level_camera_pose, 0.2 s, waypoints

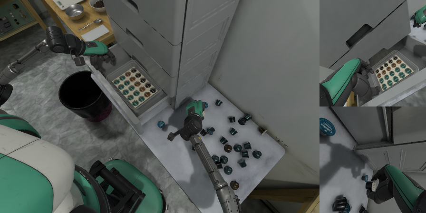R 167 752 322, 60 78 18, -29 1 96, 13, tips 15 27 124, 15 65 125, 6 45 62, -10 42 56, -22 41 51. L -247 598 486, 0 100 0, -79 0 -62, 27, tips 15 -18 124, 15 -76 125, 6 -43 74, -10 -40 66, -21 -39 60. Base. Camera 850, -2 90 43, 100 3 0
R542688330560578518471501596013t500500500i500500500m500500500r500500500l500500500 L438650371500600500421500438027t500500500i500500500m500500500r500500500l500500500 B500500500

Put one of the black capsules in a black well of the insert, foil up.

R530681329559578523463501593000t501510498i501490497l501499501 Lr500501500
